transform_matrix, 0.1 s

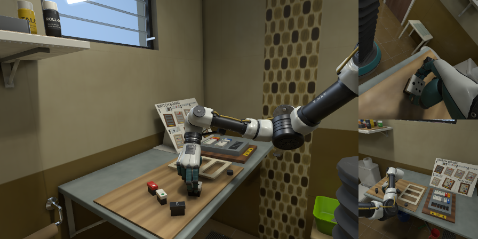R 435 -375 40, 0 1 -100, 23 97 1, 41, tips 15 18 124, 24 74 125, 7 74 125, -10 40 60, -21 40 54. Base. Camera 455 296 393, 3 -98 -18, -100 -3 -4
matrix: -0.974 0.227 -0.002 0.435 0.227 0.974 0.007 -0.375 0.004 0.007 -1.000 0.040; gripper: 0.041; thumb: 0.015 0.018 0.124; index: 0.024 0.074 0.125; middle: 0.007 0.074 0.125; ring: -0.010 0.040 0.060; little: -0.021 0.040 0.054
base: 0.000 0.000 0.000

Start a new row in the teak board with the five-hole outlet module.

matrix: -0.974 0.227 -0.002 0.435 0.227 0.974 0.007 -0.375 0.004 0.007 -1.000 0.048; gripper: 0.026; thumb: 0.016 0.042 0.119; index: 0.023 0.062 0.123; middle: 0.006 0.063 0.122; ring: -0.010 0.041 0.057; little: -0.021 0.041 0.052
